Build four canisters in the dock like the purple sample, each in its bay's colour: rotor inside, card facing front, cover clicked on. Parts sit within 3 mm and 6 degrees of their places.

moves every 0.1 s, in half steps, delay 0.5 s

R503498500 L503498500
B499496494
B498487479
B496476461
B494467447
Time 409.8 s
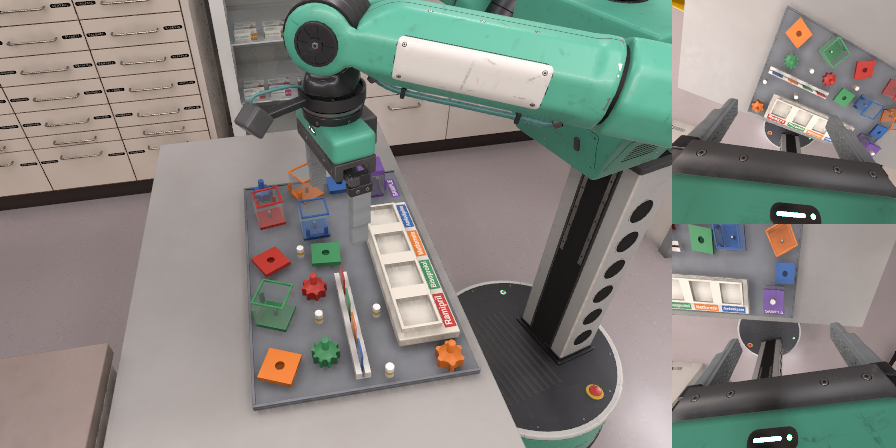C541 R509606488501600501460500592110e511565580 L498600367500600500459500591110e588559348

B493463442
B493465445
B495474458
B497486477
hold
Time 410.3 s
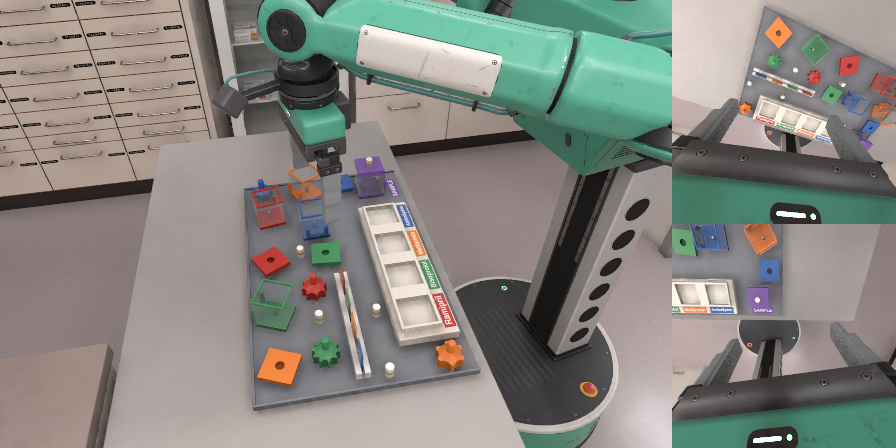C541 R508606503501600501467499594110e516565591 L488601383500600501466499594110e579559355

hold
hold
hold
hold
hold
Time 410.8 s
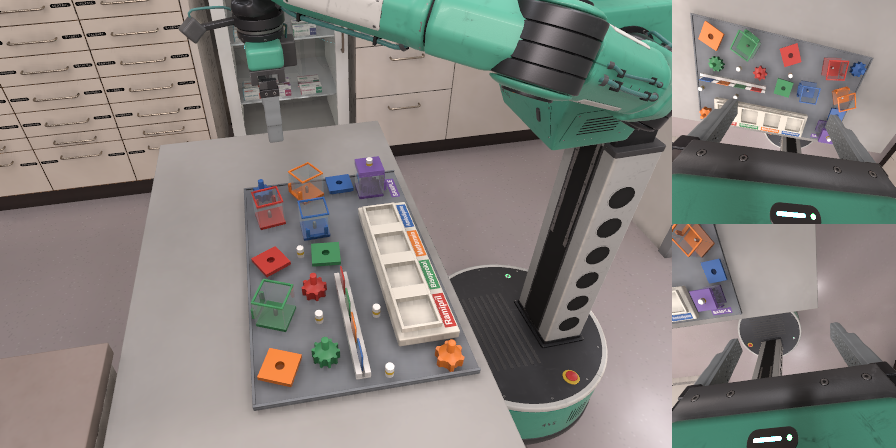C541 R510606537501600500481500598110e531565623 L473599421500600499480501598110e556559381

hold
hold
hold
hold
L503508500500498500500
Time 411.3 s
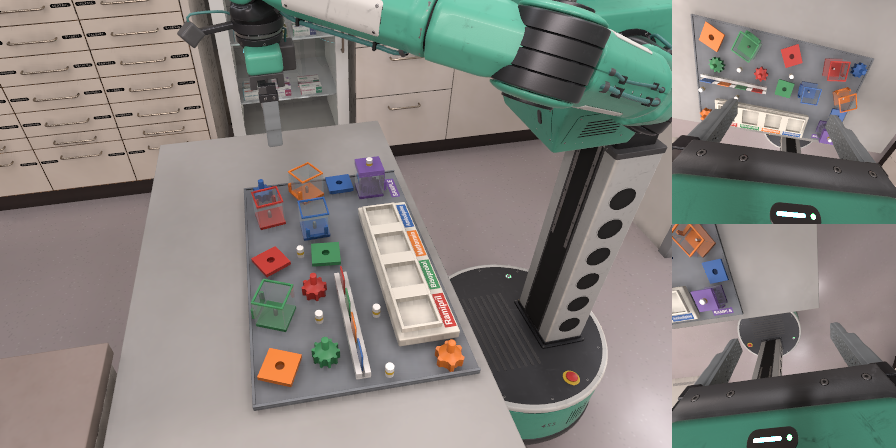C541 R510606536501600500481500598110e532565624 L472600420500600500480500598110e556559381

R503498503 L503522497500494500500
R506498505 L501548484500486500500
R507498510 L499572475500474500486
R510498515 L496586460500460500500
R512498519 L496590452499450501476
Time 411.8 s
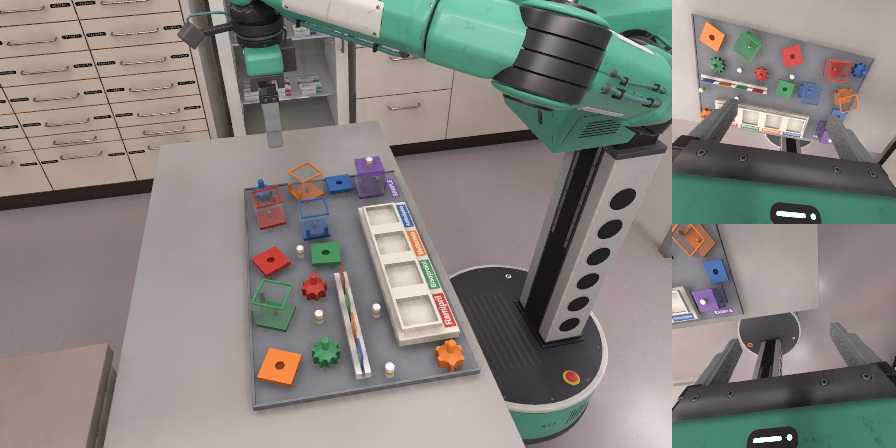C541 R510606535501600500481500598110e532565624 L472600419500600500480500598110e556559381

R513498527 L494588448500442503500e504532479
R516498532 L494590442500438503492
R518498533 L493588441500436500500
R518500533 L494592439500436500500
R514500529 L493592444499440501500
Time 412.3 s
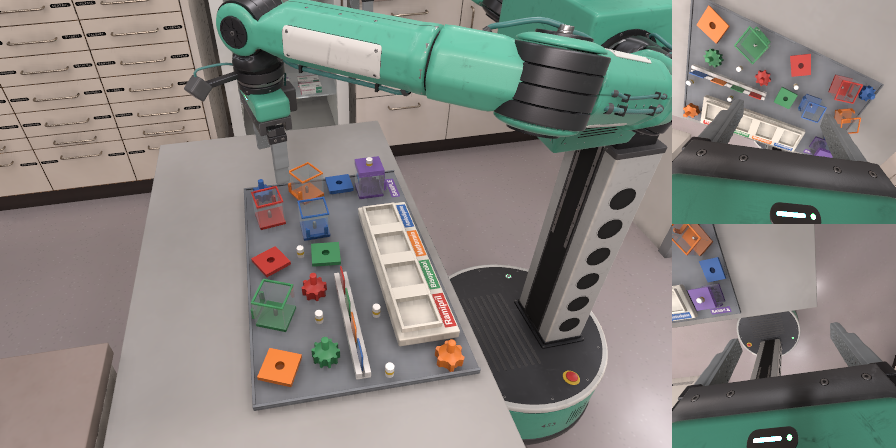C541 R511606538501600500481500598110e533566626 L471617413500600500458500591086e556565377

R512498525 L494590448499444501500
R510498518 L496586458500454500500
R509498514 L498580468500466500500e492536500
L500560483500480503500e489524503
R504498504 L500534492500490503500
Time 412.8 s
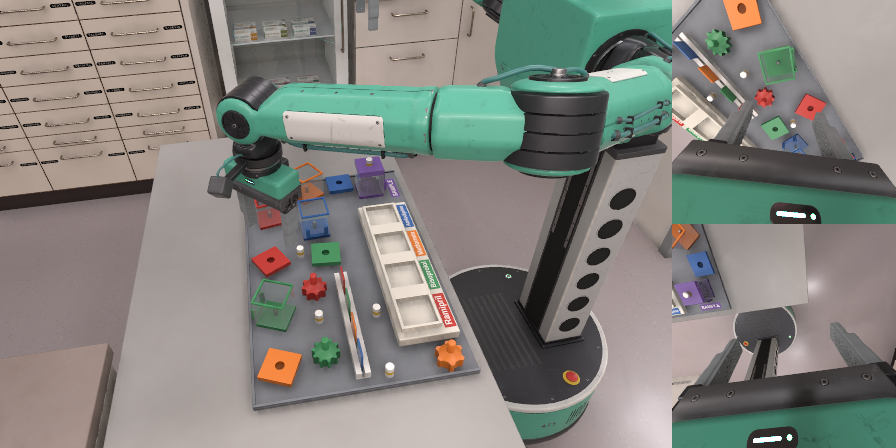C541 R514606546501600500481500598110e538569632 L469641398500600499416500555074e557574371

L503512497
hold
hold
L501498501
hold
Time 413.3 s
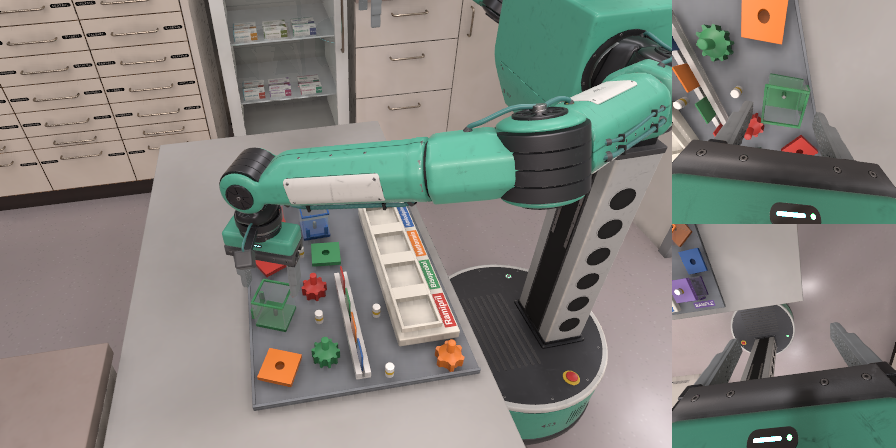C541 R516606549501600500481500598110e542571636 L468660390500600499403500526074e556583369

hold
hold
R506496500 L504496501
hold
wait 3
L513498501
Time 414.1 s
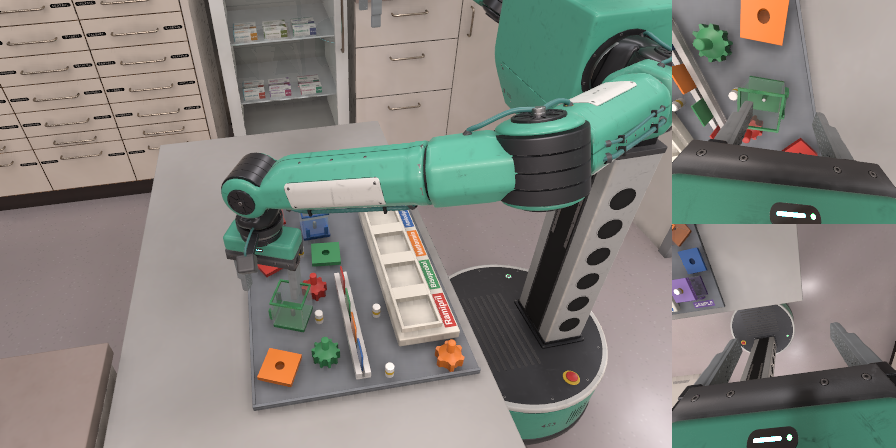C541 R516606550501600500481500598110e542571636 L468662390499600499403500525074e556584369

L524498501499498499500
L530498498500496497500
L527500498501496499500
L518510498
L508522500
L503532500
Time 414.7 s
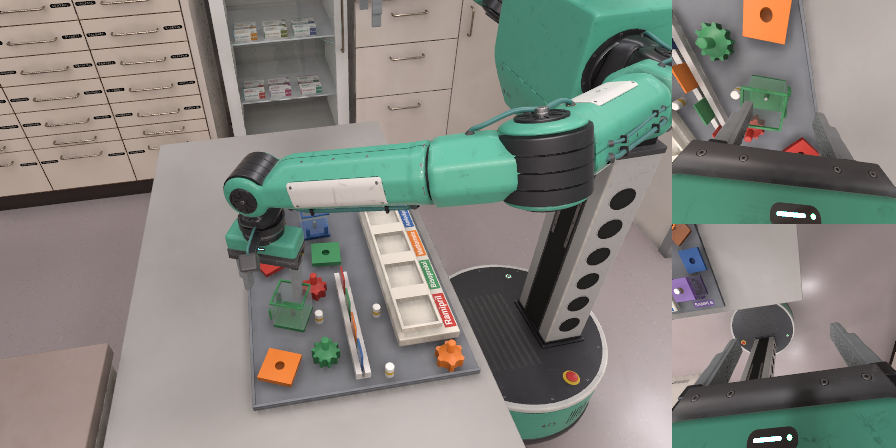C541 R516606550501600500481500598110e542571636 L470661390499600499403500525074e557584368

L501534501
L503528500
L503516500
hold
L503500500
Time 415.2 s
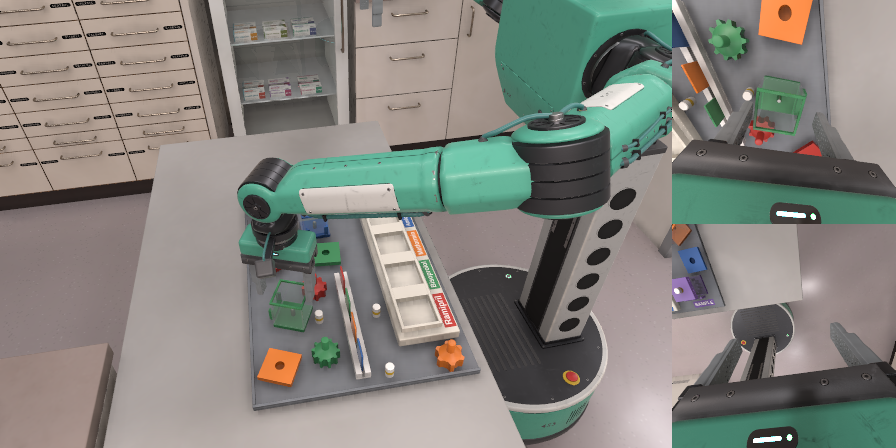C541 R517606550501600500481500598110e542571636 L474665390500600500403500523074e560584365

L503498500500500500472
hold
hold
hold
L503494500
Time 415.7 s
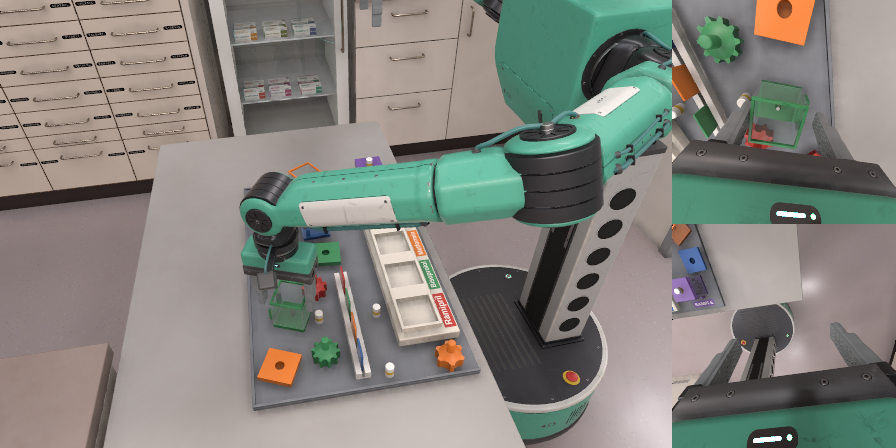C541 R516606550501600500481500598110e542571636 L474670390500600499403501523074e559587366

L503474500
L506450503500498500500
L527432509500494500500
L551430516500490500500e535456481
L579454525500484500500
L597482531499480499500
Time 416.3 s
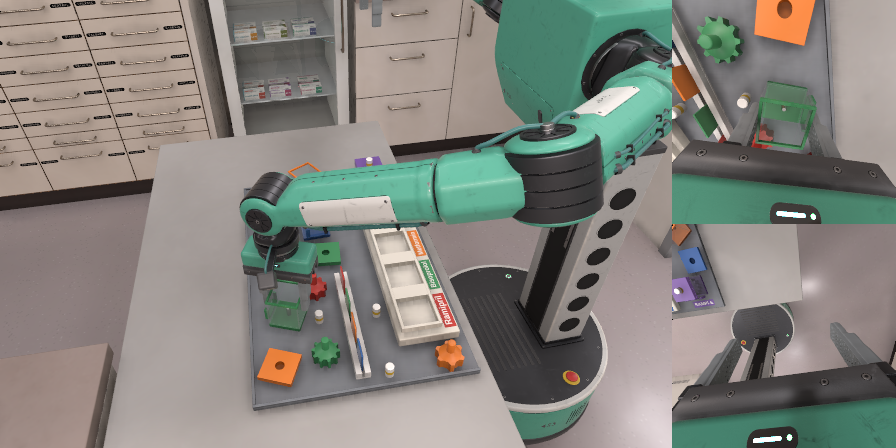C541 R516606550501600500481500598110e542571636 L474670390501600499403501523055e559587366

L607498532499478499500
L607498532501478499500
L608500534501476499500e557492469
L607500535501476499500e553492473
L606504537501478499500e550498476
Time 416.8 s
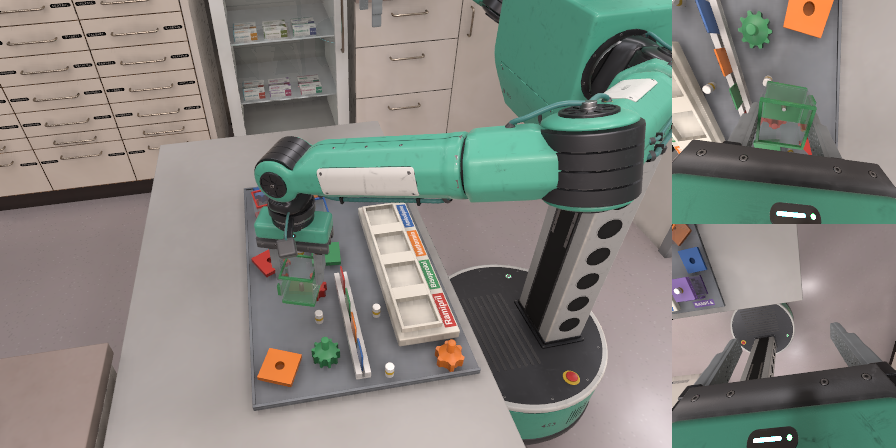C541 R516606550501600500481500598110e542571636 L483656393500600499401500516055e567578361

R501500501 L601510533500480497500
L577514523500484497500
L547512514500490500500
L523508508500494500500
hold
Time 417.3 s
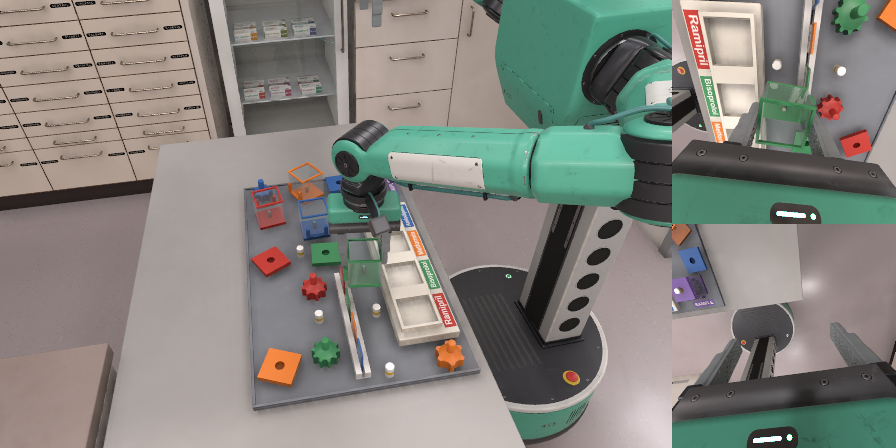C541 R516606550501600500481500598110e542571636 L510656402500600499400500495055e583576352

hold
hold
L503498500500494500500
L501498499500484500500
L500498500500462500500
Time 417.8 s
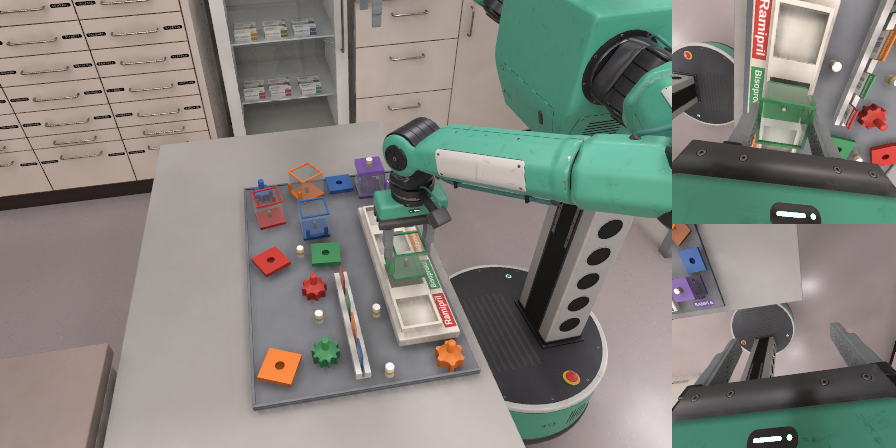C541 R516606550501600500481500598110e542572636 L526659408500600499401500483055e591578348

L500498500500440500500
L501498501500420500500e498516496
L503498500500406500500
L501500499500402500500
L500498500499402501500e497496503
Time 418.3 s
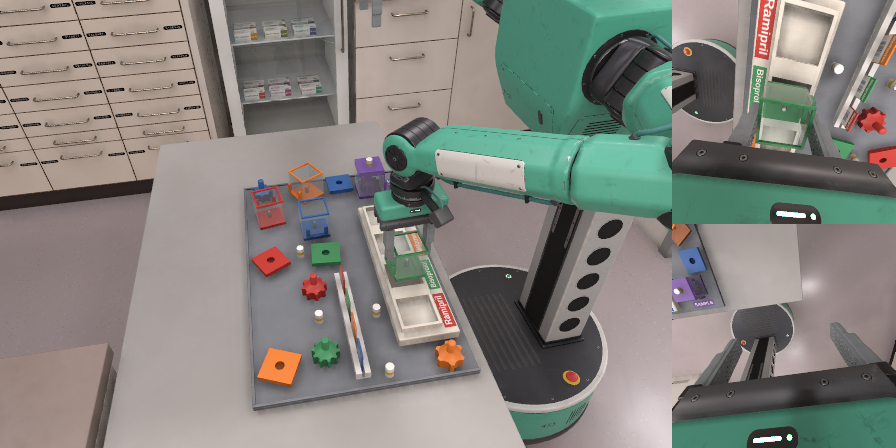C541 R516606550501600500481500598110e542572636 L526659408501600499402501478055e591578348

L500498500499402501500
L500496500499402499500
L500498500499402499500e496492502
L500498500500400500500
L501498501499400501500
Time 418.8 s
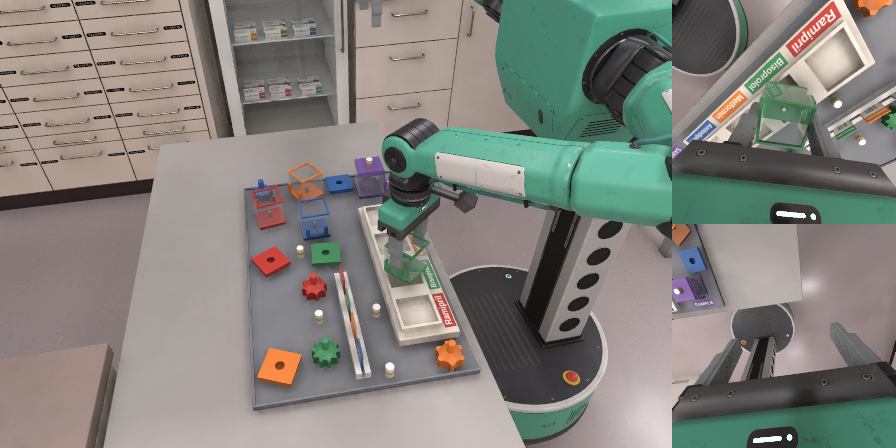C541 R516606550501600500481500598110e542571636 L526659407501600501441501419055e592580347

L503498500499402499500e499492501
L503498500499402499500
L500498500500400500500
L500498500499400501500
L500498500499402499500e497510497
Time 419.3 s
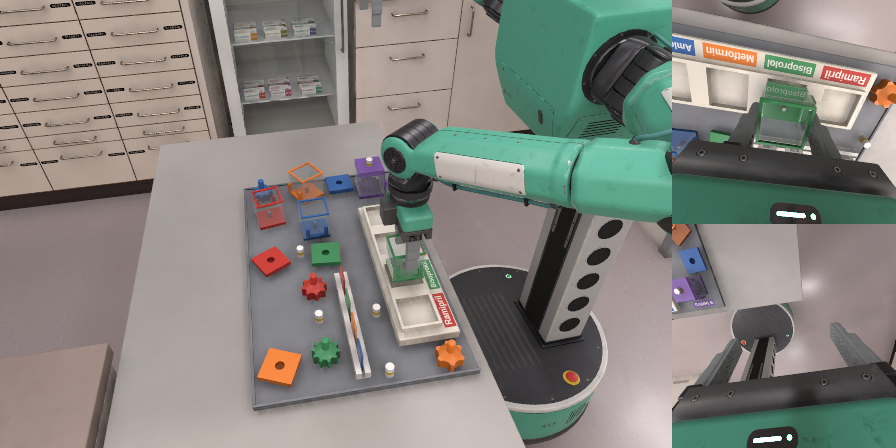C541 R516606550501600500481500598110e542571636 L525659407500600501525501403055e592579347

L501498501499412499500
L503500500500426500500
L503500500500448500500
L503498500500472500500
L501498501500490500500
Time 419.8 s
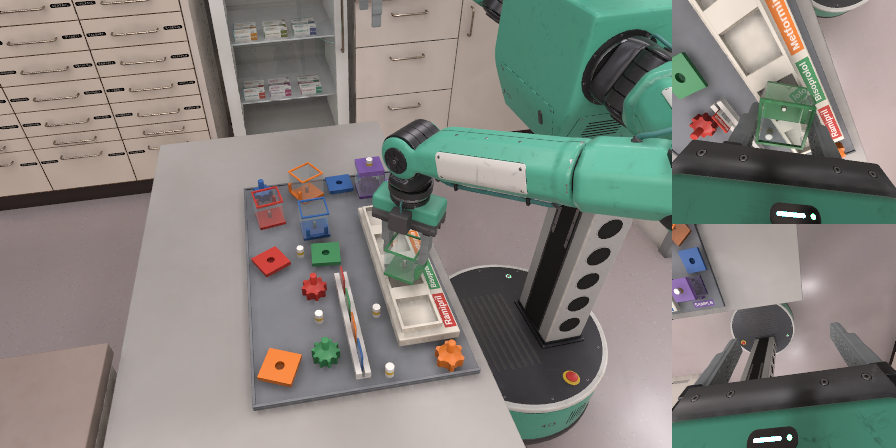C541 R516606550501600500481500598110e542572636 L525659407500600501591501459055e592578347

hold
hold
L503498500500500500500
hold
L501500501499498501500
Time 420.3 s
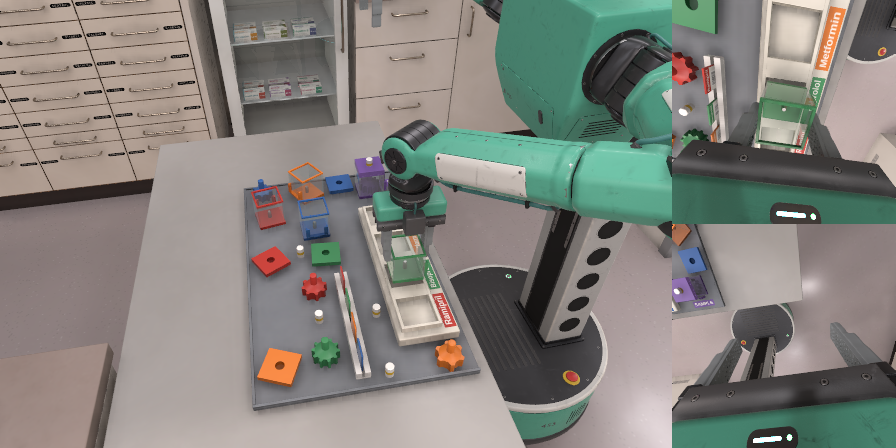C541 R516606550501600500481500598110e542571636 L525659407500600501599500513055e592580347

L500504503
L500508503
L501510501
L503512500
L503512500
L503512500
L500512500
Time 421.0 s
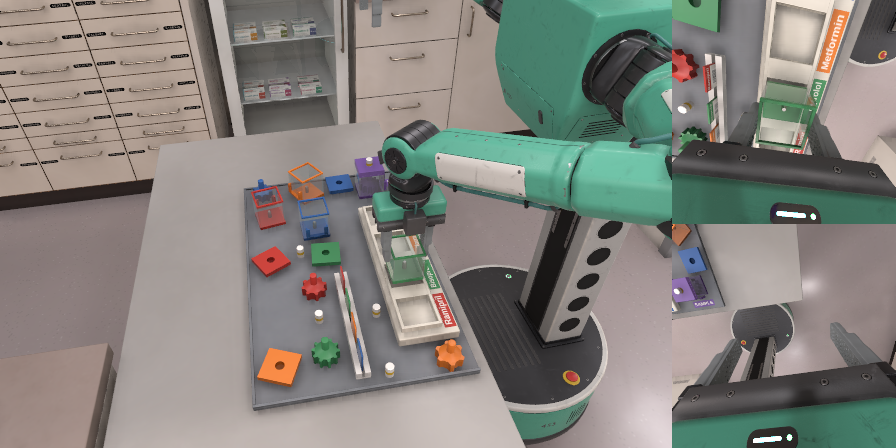C541 R516606550501600500481500598110e542571636 L525660407499600500599501516055e591580347

L501508501
L501504501
hold
hold
L503498500500500500500
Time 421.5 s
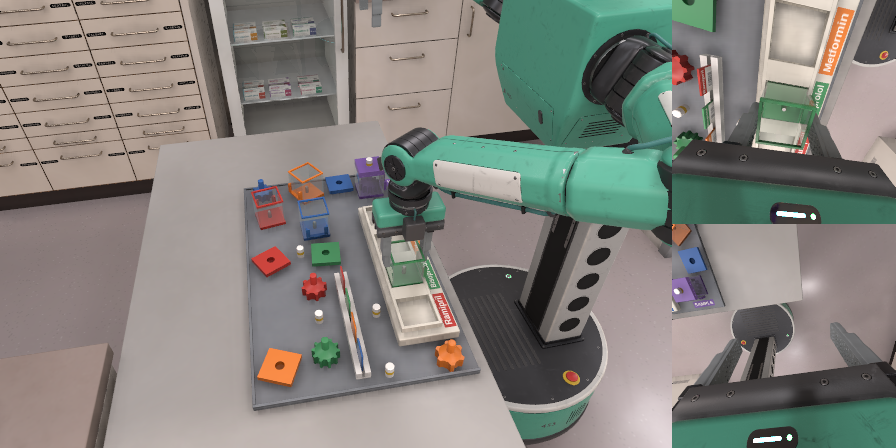C541 R516606550501600500481500598110e542571636 L525663407499600500599501516055e591581347

hold
hold
hold
L501498501500500500511
hold
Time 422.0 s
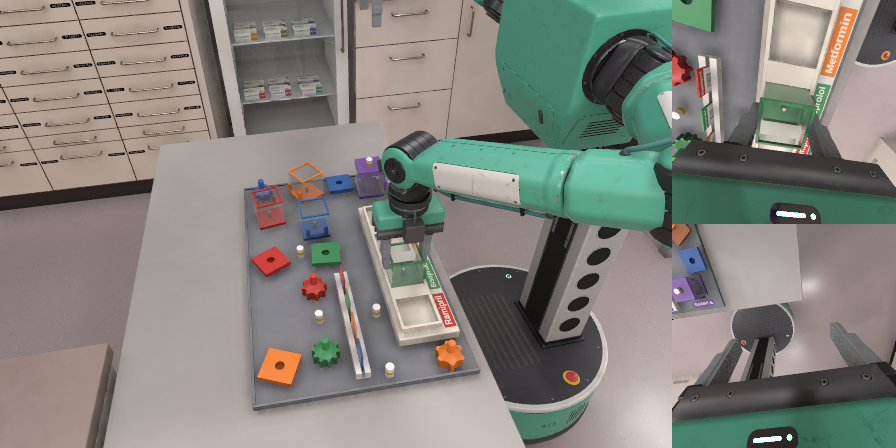C541 R516606550501600500481500598110e542571636 L525664408499600500599501517055e590582347

hold
hold
L503490500
L503470500
L503456500
L501458501
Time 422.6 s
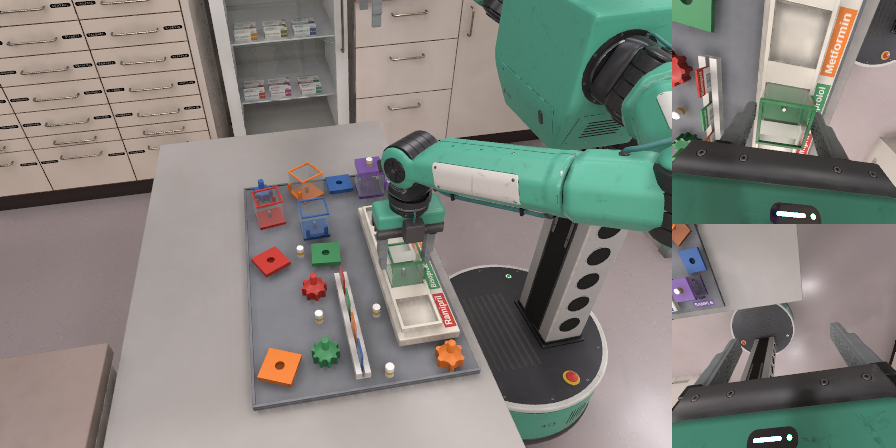C541 R516606550501600500481500598110e542571636 L525664408499600500599501517066e590582347

L500472503500504500500
L495486506500512500500
L488496513500528500500
L475498526500556500500e460490520
L464498538500582500503e441490530
L456498544500598500500e436492533
